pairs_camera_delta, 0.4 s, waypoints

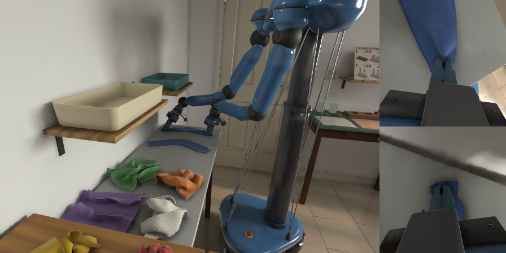R -174 11 1549, -58 81 10, -31 -34 89, 4. L 132 42 1492, -18 80 57, 84 -17 51, 5. Base. Camera 577, 2 -94 -35

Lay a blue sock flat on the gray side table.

R: position x=+6 y=-20 z=-18 rotation rx=-1.2 ry=-1.1 rz=+3.0 grip=+2 | L: position x=+6 y=-20 z=-18 rotation rx=-0.1 ry=+0.2 rz=+0.0 grip=+2 | base forward=+0 left=+0 turn_left=+0.0
